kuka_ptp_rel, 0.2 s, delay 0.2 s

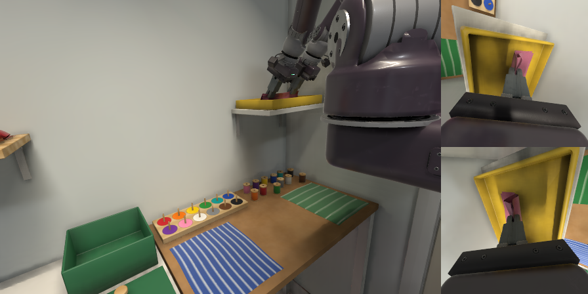R joints 7 4 22 111 26 9 -122, 512 -226 1240, 58 0 -81, -81 -1 -58, 3. L joints -41 21 20 86 -44 33 -15, 508 -91 1234, 57 0 -82, 82 0 57, 3. Torso joints 884. Base. Camera -58 519 1246, 81 -52 -25, -55 -83 -7

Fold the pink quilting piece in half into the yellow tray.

R: PTP_REL {A1 0.12, A2 -4.18, A3 6.59, A4 -1.52, A5 4.61, A6 -0.68, A7 -4.73}
R: GRIP(4.8)
L: PTP_REL {A1 -0.84, A2 -1.05, A3 1.81, A4 1.15, A5 -2.40, A6 -0.80, A7 3.48}
L: GRIP(4.4)
